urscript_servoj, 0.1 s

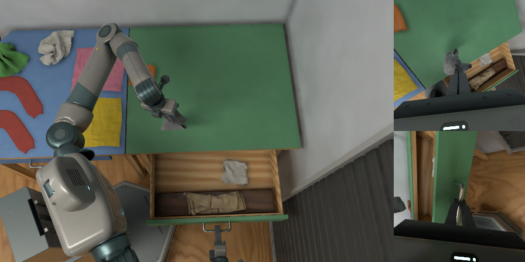R joints -13 54 -11 116 87 -47 34, 440 -268 727, 35 71 -61, -26 -55 -79, 12. L joints 90 48 -66 138 96 -100 134, 454 189 1065, 21 -11 -97, 68 -70 23, 2. Torso joints 686. Base. Camera 298 -313 2357, 16 30 -94, 88 -47 1
servoj([-0.2354, 0.9370, -0.1961, 2.0170, 1.5269, -0.8117, 0.5903]) # right
rq_move(232) # right
servoj([1.5695, 0.8376, -1.1456, 2.4068, 1.6671, -1.7478, 2.3448]) # left
rq_move(250) # left
set_torso([0.686])
set_base([0.000, 0.000, 0.0000])

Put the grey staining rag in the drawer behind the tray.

servoj([-0.2341, 0.9378, -0.1979, 2.0173, 1.5206, -0.8134, 0.6006]) # right
rq_move(243) # right
servoj([1.5315, 0.9761, -1.1391, 2.3879, 1.7159, -1.7696, 2.2048]) # left
rq_move(255) # left
set_base([0.000, 0.000, -0.0001])
